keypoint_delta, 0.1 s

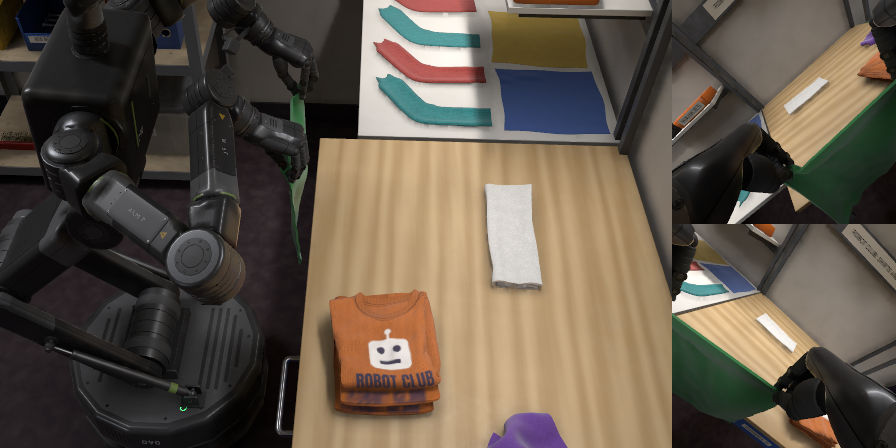R -86 974 1041, 12 99 0, 99 -12 6, 0, tips 17 39 124, 22 52 126, 3 45 123, -13 47 122, -28 49 110. L -78 972 1264, 12 99 -2, -98 12 15, 0, tips 13 -40 125, 22 -52 126, 2 -54 127, -13 -47 122, -28 -49 109. Base. Camera 2009, 0 74 68, 100 0 0

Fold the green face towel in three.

R505522499512500500511498500t505543473i495472485m502493495l500500500 L505523501512499497511497497t509454471i497528485m503517491r500500500l500500500 B500500500
